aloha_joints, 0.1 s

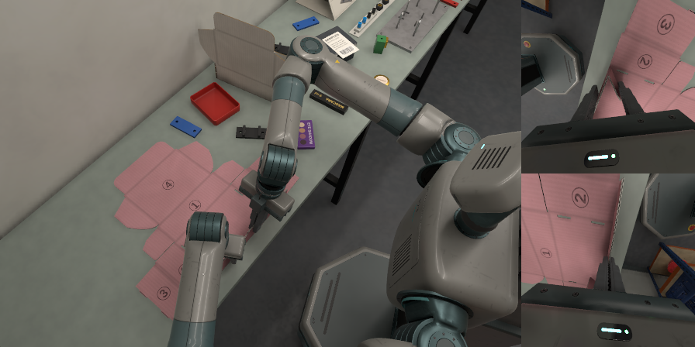R joints 99 20 -87 120 -90 81 -150, 488 38 857, 13 20 -97, -94 33 -6, 2. L joints 100 40 -92 115 100 -84 -6, 539 142 845, 1 -13 -99, 99 16 -1, 49. Torso joints 519. Base. Camera 345 426 1825, 16 -49 -86, -94 -33 1
[1.742, 0.702, -1.600, 2.010, 1.743, -1.460, -0.103, 0.38, 1.722, 0.342, -1.521, 2.094, -1.573, 1.409, -2.611, 0.02, 0.519, 0.000, 0.000, 0.000]

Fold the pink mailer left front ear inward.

[1.703, 0.705, -1.551, 2.033, 1.764, -1.434, -0.414, 0.30, 1.714, 0.344, -1.521, 2.094, -1.572, 1.402, -2.619, 0.00, 0.519, 0.000, 0.000, 0.000]
